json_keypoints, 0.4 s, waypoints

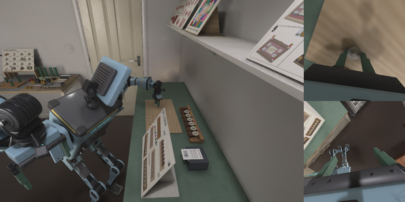R 376 -381 385, 0 0 -100, 0 -100 0, 110. L 249 632 26, -2 2 -100, 81 -59 -2, 40. Base. Camera 794 -489 793, -41 76 -51, 88 47 0
{"right": {"points": [375.7, -380.6, 505.1, 375.8, -315.7, 385.0, 375.8, -445.7, 385.1]}, "left": {"points": [251.5, 630.5, 146.1, 273.7, 614.5, 25.5, 225.1, 650.2, 26.9]}, "base": [0.0, 0.0, 0.000]}

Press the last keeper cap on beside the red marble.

{"right": {"points": [375.8, -380.5, 504.6, 375.9, -315.5, 384.6, 375.9, -445.5, 384.6]}, "left": {"points": [250.7, 632.1, 146.3, 257.7, 626.3, 26.2, 241.2, 638.3, 26.4]}, "base": [-0.3, -1.0, 0.000]}
